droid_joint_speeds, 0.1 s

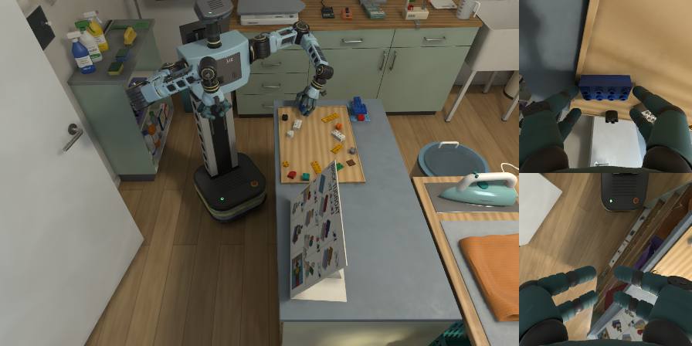R joints 111 47 -79 105 111 -111 -27, 414 -178 1146, 0 0 -100, 0 100 0, 19, tips 19 -18 109, 19 17 109, -19 17 109, -19 -17 109. L joints 99 106 -113 119 -69 77 -1, 300 349 897, -8 -50 -86, 99 -16 0, 72, tips 18 44 131, 19 -44 131, -19 -44 131, -19 44 131. Torso joints 684. Base. Camera 1472 -561 2037, -58 32 -75, 50 86 -3

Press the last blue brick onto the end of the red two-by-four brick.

[0.00, 0.00, 0.00, 0.00, 0.00, 0.00, 0.00, 0.83, 0.000, 0.000, 0.000, 0.000, 0.000, 0.000, 0.000, 0.000, 0.000, 0.000, 0.000, 0.000, 0.00, 0.00, 0.00, 0.00, 0.00, 0.00, 0.00, 0.47, 0.000, -0.107, 0.000, 0.000, 0.119, 0.000, 0.000, 0.133, 0.000, 0.000, -0.133, 0.000, 0.000, 0.000, 0.000, 0.00]
